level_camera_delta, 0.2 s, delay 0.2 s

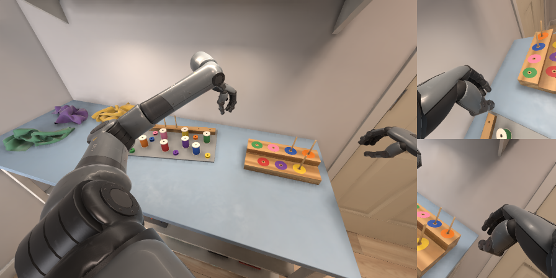R 526 368 396, -18 87 47, 7 -46 88, 23, tips 17 27 123, 25 66 125, 6 66 125, -14 67 121. L 74 352 614, 0 100 0, -77 0 -64, 20, tips 17 -29 124, 25 -65 125, 6 -65 125, -13 -40 66. Base. Head 41 40. Camera 548, 0 64 77, 100 0 0

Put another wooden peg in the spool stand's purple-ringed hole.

R500500500500500500501t500500500i500500500m500500500r499500500 L405504539499494500501t500500500i500500500m500499500r500500500 B500500500 E500500
